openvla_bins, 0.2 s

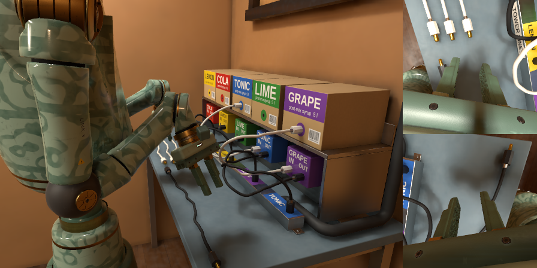R 26 128 685, 42 91 5, -71 36 -61, 31. L -99 11 1062, 21 73 65, 97 -12 -19, 31. Base. Camera 1253, -1 -96 -28

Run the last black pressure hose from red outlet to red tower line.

127 151 98 120 141 135 71 121 149 119 131 113 130 71 128 128 128
